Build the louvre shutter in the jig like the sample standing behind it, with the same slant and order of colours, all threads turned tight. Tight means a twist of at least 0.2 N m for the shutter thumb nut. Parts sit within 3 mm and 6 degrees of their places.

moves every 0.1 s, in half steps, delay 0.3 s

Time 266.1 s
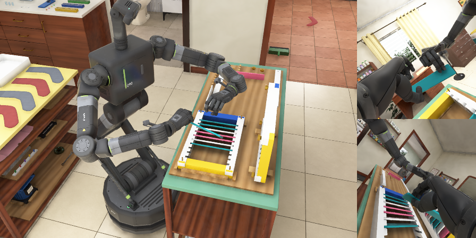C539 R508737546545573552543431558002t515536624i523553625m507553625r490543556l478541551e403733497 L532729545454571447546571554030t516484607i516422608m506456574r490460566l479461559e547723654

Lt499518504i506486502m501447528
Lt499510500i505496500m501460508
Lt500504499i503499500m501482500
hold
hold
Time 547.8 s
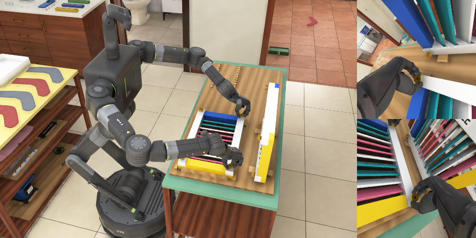C539 R555772507500600500589500546017t515532624i524564625m506564624r490540562l479540556e460715475 L581773599500600501407500464017t517469624i523437625m505437625r491460563l479461557e521717660

R500496500498592499500t503518495r500501497l500501498 L499498502500590500500t499483494i498509497m500508497r500499497l500499498e489478545
R500496500498594499500t504517495l500501498 L499498502500590500500t499484495i498508497l500499498
R500496500501590498500i498490497m500493498 L499498502498586499500t499485496m500508497r500499498l500499498
R500498500501582498500t503516495i498491497m500494498r499501499l500501498 L502496501498580499500t499486496i499508498m500507497r499499498
R501496498500578500500t503515496i498492498m500495499e547504550 L502496501500576500500l500499499
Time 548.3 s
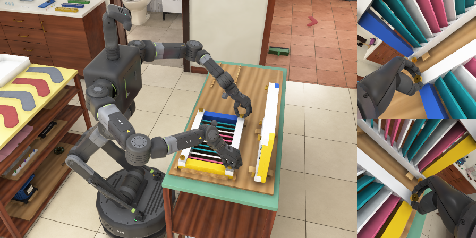C539 R555772507500600500597500477018t514531624i524564625m506563625r490540558l479540553e461715476 L581773599500600501406500534017t516469624i524438625m506437625r490460559l479460553e518714675

R501498498500578500500t503514496m500496498r500501499 L502496501500578500500t498485495i499507498r500499499
R501498498500578500500t503513496i499493498r500502499 L502496501500578500500t498486496r500498499
R498498499500580500500t503513497m500497499 L503496499498580499500t498487496m500506498
R499498497501582503500t503512497i499494498 L503496499500582500500
R499498497501586503500e549500580 L503498499499584502500
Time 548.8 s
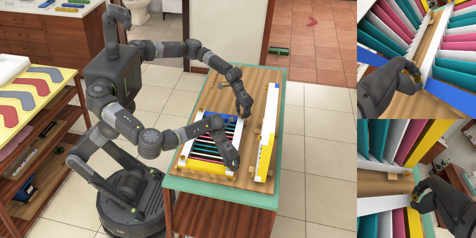C539 R555772507501600500559500419018t515530624i524563626m506563625r490542556l478542551e472717487 L581773599500600501450499587017t516470624i524438625m506437625r490458556l478459551e518714676

R498498499500576500500t503511497i499495498m500498499 L501496498499576502500
R498498499500546500500 L499496497500546500500
L499496497500518500500
Rt503512497i498494499m500497499
Rt503514496i498493498m500495498
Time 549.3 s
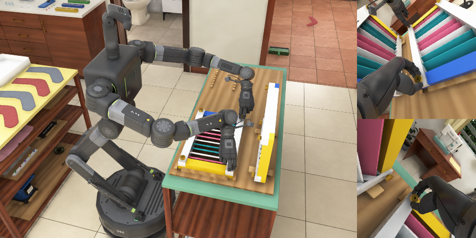C539 R555772507500600500494500400019t515530625i524563625m506563625r490543556l478542550e483718504 L582773599500600500516500599018t517470624i524437625m506437625r490457556l478459551e522717658

Ri498492498
Rm500496498
R497498497
R498498495 Lt496487496
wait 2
R498496495500494500500t502509498i499496499m500498500 L499496497500494500500t498491498i499505499m500504499
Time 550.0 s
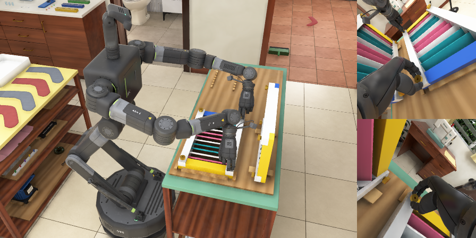C539 R555772508500600500486500401018t515530624i523563626m506563625r490543556l478542550e484718506 L582773599500600500525500597018t517470624i524437625m506437625r490457556l478459551e522717654

R498496495500484500500t501502500i500499500m500499500 L499496497500482500500t500498500i500501500m500501500
R498498495498454499500t500499500i500501500m500501500 L501496498500452500500t500501500i500499500m500499500
R500498496498426499500t500499500i500502500m500502500e462494430 L500498500502422501500t500501500i500499500m500499500
R497498497500412500500i500503500m500503500 L496498499499410502500t500501500i500498500m500498500
R494498498500414500500t499500499i500503500m500503500 L494496498497414501500t500502500i500498500m500497500e482484570
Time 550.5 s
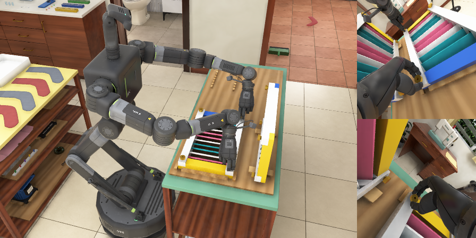C539 R556772507500600501491501400020t515528625i523563626m506563625r490543556l478542550e483718505 L582773599501600500520500598019t516471624i524437626m506436626r490457556l478459551e522717657

R494498498500418500500t499499499i500503500 L494496498498420499500t500503500i499497500m500497500
R496498499500418500500 L496496499498420499500i500498500
R498500499500420500500t499499499 L495498496500422500500t500501500m500498500r500502504l500501502e497490514
R497500501501422498500t499500500e456490453 L497498497499422502500t499500500i500499500r500501504l501502505
R497498501501418498500i500501500m500501500r500499502l500499501 L498498499500418500500r500502507l500501504
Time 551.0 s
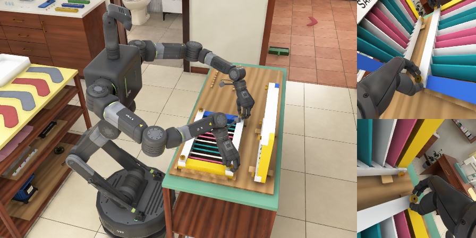C539 R556772507500600500555500416027t515525625i523567626m506567625r490543556l478542550e473717488 L582773599500600501454499589025t516474625i524433626m506433626r490457556l478459551e518715675

R497496501503414499500r500498506l501498505 L500496500498414499500t499500500
R497498501502410501500t501501500r500498504l500498504e470482472 L500496500498410499500r500500503l500500502
R497498501500412500500r500499507l501498506 L500498500500410500500r500500502
R498496499501418498500m500501501r500499505 L500498500500416500500r500500502
R498498499501420498500r500499505l501500504 L500498500500418500500l500500502
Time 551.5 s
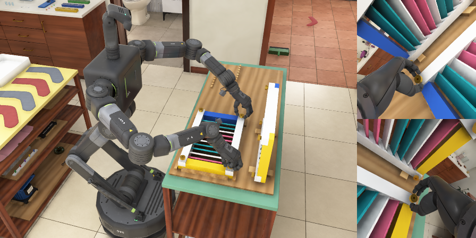C539 R555772507500600500596500471029t514524624i523568626m506568625r490542558l478541552e462715477 L581773599500600500408500539028t515475625i524431626m506432626r490459562l478460556e518714676

R499498497500422500500r500500502l500500502 L499498502500420500500r500500502e516502429
R500496500500420500500r500500501 L498498499502420501500
R499498502500418500500 L498498499502420501500l501500501
R499498504501416498500 L498500499500418500500
R497498503501414498500 L497498501500416500500
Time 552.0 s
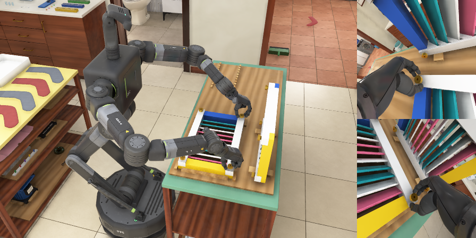C539 R555773506500600500592500540029t515525624i523569626m506569626r490540566l479539559e460714475 L582773599500600499405500469028t515475624i524431626m506431626r490459565l478460558e521716662

R497496503500416500500 L497498501500418500500l500501501
R499496504498438499500 L497498501500440500500
L497498503500470500500
R496498500498492499500
hold
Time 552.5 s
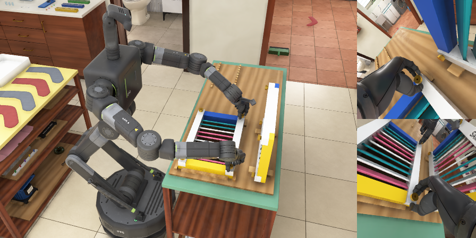C539 R556773506500600501543500590029t515525624i523569626m506569626r490540566l478539559e472718487 L582773599500600500448500415028t515475624i524431626m506431626r490459566l479461559e522718642

hold
R497498501500506500500t500503500i500495500m500495500 L498498499500508500500t500496500i500506500m500504500
R497496501500512500500t500505500i500494500m500494500 L498498499500512500500t500495500i500507500m500505500
R496496500500516500500i500494499m500494499 L497498501500516500500t500495500m500506500e503494514
R496498499500522500500t500504500i500500499m500499499 L497498501500520500500t500498499i499503499m500502499
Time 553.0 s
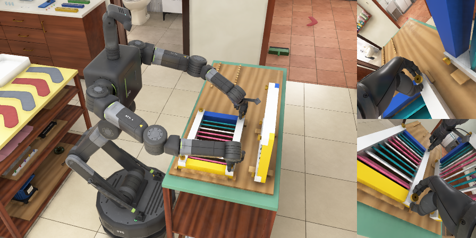C539 R555772507500600500531500595029t515525624i523569626m506569626r490540566l478539559e476717491 L581773599500600500460500408028t515475624i524431626m506431626r490459566l478461560e522718637

R497500497500548500500t500503499i500495499m500496498 L497498501500548500500t501491497i499506498m500504498r500500498l501499498
R499498497500578500500t501512497i499491498m499491497r500500498l501501498e438500438 L497498501500578500500t501483495i498508497m500506497r500500497
R496496500500590500500t502519493i498486496m499488495r500500497 L497496501500590500500t501483495i499509497m500507497l501500497
R496496500501586498500t502521492i497485495m499488495l501501497 L497496501500586500500t500481494i498509497m500508497r500500497l501500497
R498498499501582498500t503519493r500500497 L499496502500580500500t500482494i498510497r500500497e492486576
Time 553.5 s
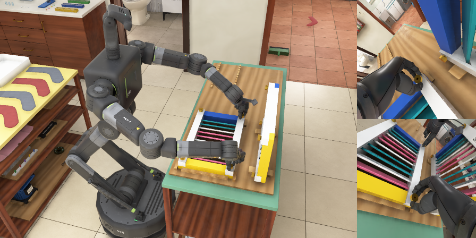C539 R556772507500600500548500588021t515530624i524566625m507565626r490540566l478539559e470718485 L582773599500600500443500418020t516471624i524437626m506435625r490459566l479461560e522718643

R498496499501580498500t503517494i498487496m500490496r500500497l500500498 L499496502498578499500i498510497m500510496r500500497l500500498
R498496499500580500500r500500497l500500498 L499496502498578499500t499482494r500500497l500500498
R498496499500580500500t502517495i498488497m500492497r500500497l500500498 L499496502498580499500
R498496499500586500500t501516495l500501498 L499496502500584500500t499483495m500508497r500499497l500499498
R500496500500592500500t501515495i497489497r500501497l500501498 L499496502500590500500e487480546
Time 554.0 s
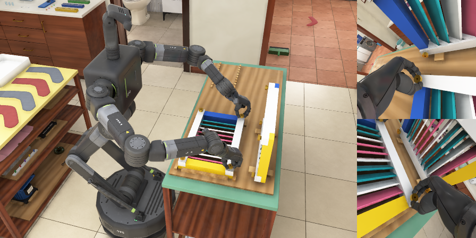C539 R555773507500600500594500533017t515531624i524564625m506563625r490540562l479540556e459714474 L581773599500600500403500477017t516469624i524437625m506436625r490459561l479460555e521716664

R501498498500594500500t501514495m500493497l500501498 L499496502500592500500t499484495i499508498r500499498l500499498
R499496497498588499500t502513496i498491497m500494498l500501498 L499496502498586499500t499485495r499499498
R499496497498582499500t502513496i499492497m500496498r500501498 L502496501498580499500m500508497l500499499
R499496497500578500500i499493498m500496499 L502496501498576499500t499487496i499507498m500507497r500499499l500499499
R499498497500578500500r499501499 L502496501500576500500i499506498r500499499
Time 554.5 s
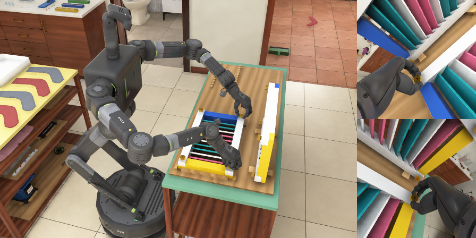C539 R555772507500600501592501461018t515530624i524563626m506562625r490541558l478541552e463714478 L581773599500600501413499549017t516469624i524438625m506436625r490459558l479460552e518713676

R499498497500580500500t502515496r499502499 L502496501500578500500t499487496m500506498
R499498497500580500500 L503496499498580499500
R499498497500580500500e548502570 L501496498498582499500
R499498497500584500500t503514496i499495498m500497498 L501496498500586500500
R497498497499576502500t503513496 L499496497500576500500
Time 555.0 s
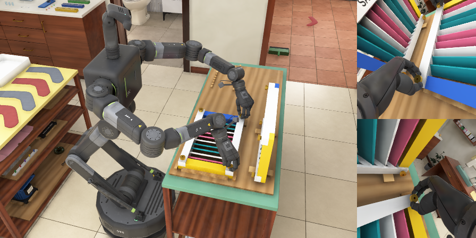C539 R555772507501600500547500412018t515529624i524562625m506562625r490542556l478542551e474718490 L581773599500600501462499593018t515470624i524437626m506436625r490457556l478458551e518716674

R497498497499548502500t503513497m500497499 L499496497500546500500
Rt504515496 L497494497500518500500
Rt504518495i498493498m500495498
hold
Rt504516495i498494498m500496498 Lt499488497
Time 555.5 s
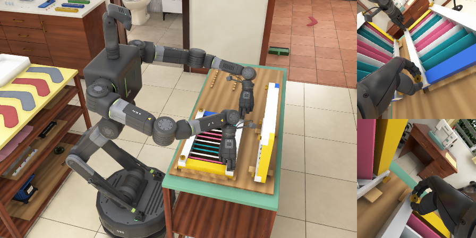C539 R555773507500600500487500401018t514529624i524562625m506562625r490543556l478542551e484718506 L582773599501600500523500597018t516470624i525437626m506436625r490457556l478458551e522717656

R498498495503496499500t501507498i500497499m500498499 L497496497501496503500t499495499i499503499m500502499
R498498495503488499500t500499500i501500500m500501500 L497496497501488503500t500501500i500499500m500499500
R498498495502462501500t500499500i501501500m500501500 L499496497502462501500
R499498497500430500500t500499500i500502500m500503500e467494436 L498496499500432500500t500501500i500498500m500498500e484504586
R499498497500412500500t500499500i500503500m500503500 L496498500500412500500t500501500i500498500m500497500
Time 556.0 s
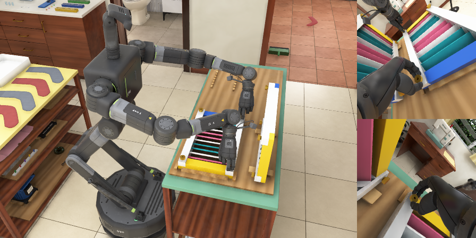C539 R555772507500600499486499401019t514529624i524563625m506562625r490543556l478542551e484718506 L582773599501600500524500597018t516470624i525437626m506436625r490457556l478458551e522717655

R496498499502410501500t499499499i500504500m500503500 L494496498498412499500t500502500i500497500m500496500
R496498500502416501500m500502500 L495496496498418499500i500497500
R496500500502418501500e452490439 L497496497497422501500i500497500r500502502l500501501
R497500501500420500500m500502500r500499501l500500501 L496498499497422501500t499501500i499499500r500502506l501502505
R498498499501420498500t501501500m500502500r500498504l501498503 L496498499498420499500r500500505l500501504
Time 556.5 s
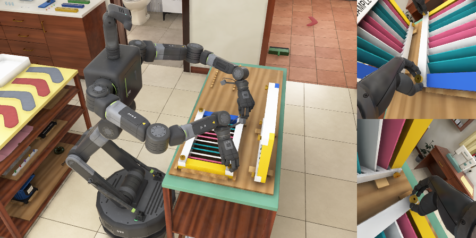C539 R556772507500600499538499408026t515524624i524566625m506565625r490543556l478542551e476717492 L582773599500600501470499596025t516473624i525433626m507433625r490457556l478458551e518716672

R497498501503420499500t501501501i499501500r500499503l501497504 L498498499500420500500r500501503l500501503
R497498501502414501500m500501500r500498506l500499503e457486460 L499496497500414500500r500500502l500500502
R497498501500408500500r500500504l501498503e467478468 L501496498500408500500r500500502
R498498499501408498500r500500504l501500505 L500496500498406499500r500500502l501500502
R499498497503414499500r500500503 L500498500498412499500r500500502
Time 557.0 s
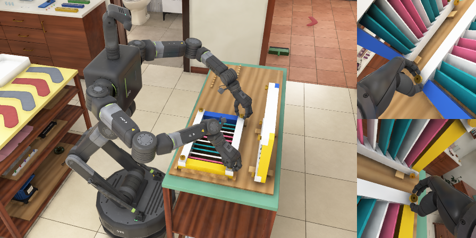C539 R555772507500600500588500453028t514525624i524568625m506568625r490542559l479540554e464716479 L581773599500600500417500556028t515475624i524431626m507431625r490459561l478460555e517713677

R499496497503420499500r500500502 L498498499500418500500r500500502l500500502
R500496500500422500500r500500502l500500501 L497498501502420501500r500500502
R499496502498420499500r500499501 L497498501502420501500
R499498502500418500500r500499501 L499500502500420500500r500501501
R497498501501418498500 L497500501499418502500l501501501e507504415
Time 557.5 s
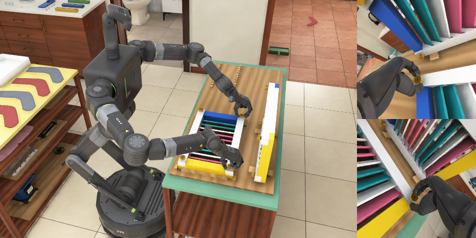C539 R555773506500600500597500526028t515525624i523569625m506568625r490541565l479539559e459713474 L582773599501600499401500485028t515475624i524431626m507431625r490459564l479460558e520715666

R497498503501414498500 L497498501499416502500
R497498503498414499500 L498496499500414500500
R499496504500432500500 L497498501500434500500
R499496504500466500500 L497498503502466501500
hold
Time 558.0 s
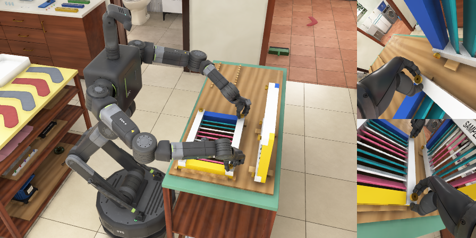C539 R555773506500600500558500581029t515525624i523569625m506568625r490540566l479539560e467717482 L582773599500600499434500425028t515475624i524431626m507431625r490460566l479461559e522717647

hold
hold
hold
hold
R499498504
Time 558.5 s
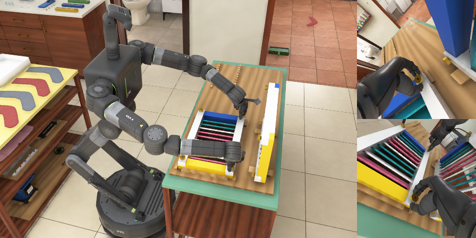C539 R555772507500600500531500595028t515525624i523569625m506568625r490540566l479539560e475717491 L581773599500600500460500408028t515475624i524431626m507431625r490460566l479461560e522718637

R496498505
L497498501
hold
hold
R499496502501504498500t500503500i500498500m500497500 L499498502498506499500t500497500i500505500m500503500
R499496502501510498500t500505500i500496500m500496500 L499498502498512499500t500495500i500506500m500505500
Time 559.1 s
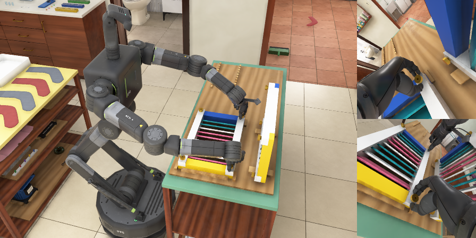C539 R555773507500600500531500595028t515525624i523569625m506568625r490540566l479539560e475717491 L581773599500600500460500409028t515475624i524431626m507431625r490460566l479461560e522718637

R497498501500514500500t500505500i500496500m500495500 L499498502500516500500i500506500m500505500
R497498501500520500500t500504500i500496500m500496500 L497498501500520500500t500499500i500502500m500501500
R498500499499548502500t501505498i500498499m500498499 L497498501500546500500t500491497i499506498m500504498r500500499l500500499e503494548
R498498499500578500500t502517495i499493498m500493497r500500498l500500498 L497498501500576500500t501482494i498510496m499508496r500500497l500500497
R496498500500590500500t504525490i498489496m499489495r500500497l501500497 L497498501500590500500l501500497
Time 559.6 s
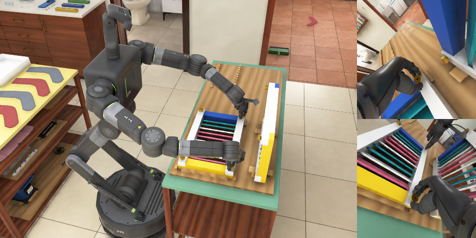C539 R556772507500600500538500593022t515529625i524566625m506565625r490540566l479539560e473717489 L582773599500600500452500412021t515472625i524436626m507435626r490460566l479461560e522718639

R497496503501586498500t503523491i498488496e456478453 L497498503500588500500t501482494m500508497r500500497
R499496504501582498500t503520493i498487496r500500497l501501497 L497496503501582498500t500480493i499510497m500509497r500500497l501499497e492488578
R499496504501580498500t504522492i498486496m500490496r500500497e483484483 L499496504500580500500t500479492i499511496m500510496
R499496504502580501500t503520494i498488497m500492497l500500498 L499496502498580499500i498512496m500511496r500500497l500500498
R499496504502582501500t503517495i499490498m500494498r500500497l500500498 L499496502498580499500t500479493r500500497l500500498
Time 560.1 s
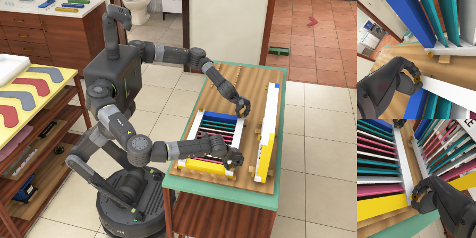C539 R555773507500600499585500552017t514532623i524566625m506563624r490540563l479539557e461716477 L582773599500600500409500458017t517469624i523437625m506436625r490460562l479461556e522717656

R501496503500586500500t504518494i498489497m500493497l500500498 L499496502498584499500t499480493i498510497m500510496l500500498
R501498503500592500500r500501497l500501498 L501496503500590500500e489480547
R501498503500594500500t504516494i498491497m500494497l500501498 L499498502500592500500t500481494i499509497m499509496r500499498l500499499
R502496501500590500500t504515495i499492497m500495498e546506541 L501496503498586499500t500482494l500499499
R502496501500582500500t504514496i499493498m500496499r500501499l500501499 L501496503498580499500t500483495i498508498m499509497
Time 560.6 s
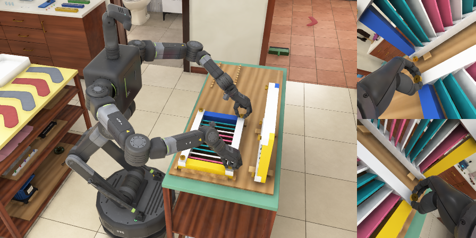C539 R555773507500600500599500485017t514531624i524565625m506562624r490540559l479540553e460714475 L581773599500600501403500526017t516469624i524438625m507436625r490460558l479460553e519715672

R500496500500578500500t505518494i499492497m500495498l500501499 L503496503498578499500t499486495i498506498m500507497r499499499l500499499
R500496500499580502500t505520494m500494498r500501499 L504496501500578500500t499484495i498507498m500508497r499498499
R500496500499582502500r499501499 L504496501500580500500m500507497
R503496499499582502500e553502569 L503496499498580499500
R501496498499584502500 L504496500498582499500r500499500e515524427
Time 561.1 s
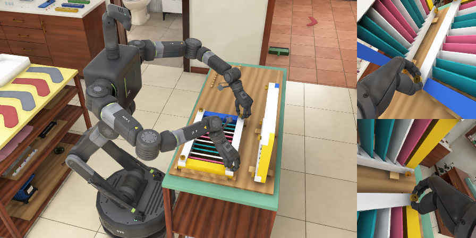C539 R555773507501600501565500424018t514530624i524564625m506562624r490541557l478541551e469716484 L581773599500600501444499583017t516470624i524438625m506436625r490459557l478459551e517713677

R501496498499586502500 L504496500500584500500
R501498498500578500500t506518494i499492498r500501500 L503496499500576500500
R499498497500548500500 L501496496500548500500
Lt496484495i499509497
R499496497499504502500
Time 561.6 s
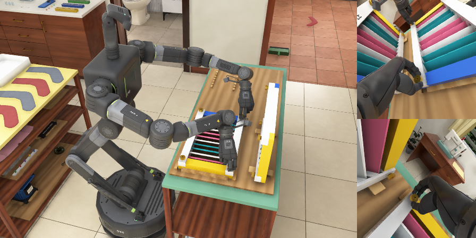C539 R555773508501600500501500400018t513530624i524564624m506562625r490542556l478542551e481718500 L581773599500600500511500599017t517469624i524437625m506436624r490457556l478458551e520718663

hold
Rt507517495i498493498m500495498
Rt506515496m500496498 Lt496485495i498507498m500506498
R499498497502496501500t503507498i499497499m500498499 L500496496500496500500t498493498i499503499m500503499
R500498496502490501500t499500500i501500500m500501500 L500496496500488500500t500501500i500499500m500499500
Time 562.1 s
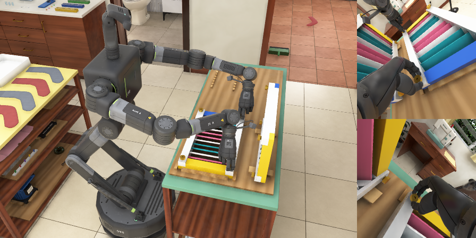C539 R555773508501600499487499401017t513531624i524564625m506562625r490543556l478542551e484718507 L581773599500600500524500597017t517469624i524438625m506436624r490457556l478458551e522717654

R500498496502466501500t499499500i501501500 L501496498501462498500t500501500
R499498497500438500500t500499500i501502500m500502500 L501496498501430498500t500501500i500498500m500498500
R496498499499418502500t501499500i500503500m500502500e458492424 L498498499500412500500t499501500i500498500m500497500
R494498500499418502500t501499500i500503500m500503500 L494496500497412501500t499502500i500498500
R494498498501422503500t500499499i500501500 L494496498497416501500m500499500
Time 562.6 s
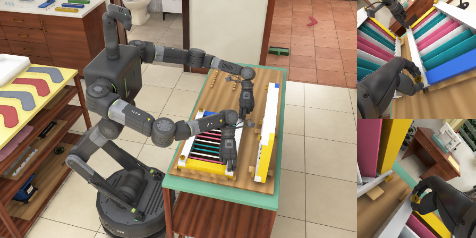C539 R556773507501600500502500400022t512528624i524565625m505564625r490543556l478542551e483718504 L582773599501600501508499600021t518472624i525436626m506435624r490457556l478458551e521718658

R494498498502424501500 L495496496498418499500
R496498499502424501500i500499500e454490446 L495498496498420499500t499501500i499498500r500501502l500500503
R496498499500424500500m500501500r500499501l500499501 L496498499500418500500m500499501r500502506l500501503e498498506
R498496499500422500500t501499501i500501500r500498504l500500503 L498496499499416502500r500501504l501502506
R498500499500414500500m501501500r500499503l500499503 L499498497498408499500t499501500l500501503
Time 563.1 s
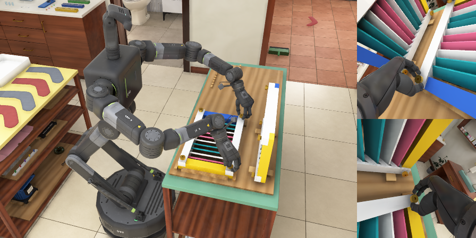C539 R556773507500600500565500424026t513526624i524567625m505567625r490543556l478542551e472717487 L582773599500600501439500580026t517474624i525433626m506433625r490457556l478458551e517717676

R498498499501408498500m501501500r500499507l501498506e463490467 L500496500498400499500r500500502l500500503
R498498499503410499500t501500500e471480474 L500498500500402500500l500500502
R499496497503416499500l500500503 L500498500500408500500r500500502
R499498497500420500500r500500502l500500502 L500500500502412501500r500500502
R500496500500424500500r500500502 L499498502502414501500r500500502l501500501
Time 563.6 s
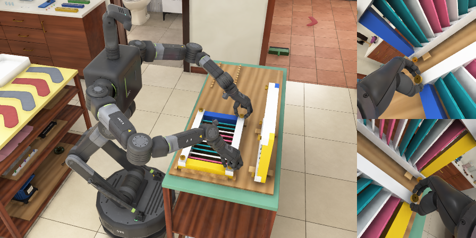C539 R555773507500600499599500487028t514525624i524568625m506568625r490541562l478540556e461714476 L582773599500600499401500515028t516475624i524432626m506432626r490459562l478460557e518718674

R499498502500424500500 L497498501500418500500r500500502e513504421
R499496502501422498500l501500501 L497498501500418500500
R497498501501416498500 L497498501500412500500r500501501l500501501
R497496501498410499500 L497498501499404502500r500501501
R497498503500428500500 L496500500499424502500
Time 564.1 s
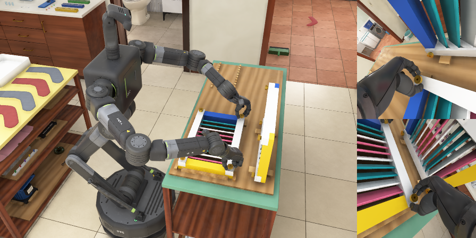C539 R556773507500600500586500551028t515525624i524568625m506568625r490541566l478539559e460714475 L582773599501600500416500445028t515475624i524432626m506432626r490459565l479460559e521720657

R498498506501462498500 L497500501502462501500
hold
R497496503498498499500 L497496503
hold
hold
